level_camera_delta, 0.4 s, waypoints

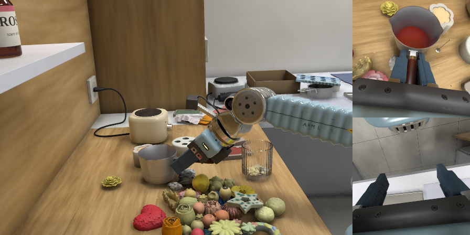R 674 161 993, 0 100 0, -100 0 1, 94. L -6 338 714, -67 67 33, 44 0 90, 20. Camera 384, -2 30 95, 100 5 0

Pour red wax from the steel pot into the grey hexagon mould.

R500500500500500500500 L505446511500501501480
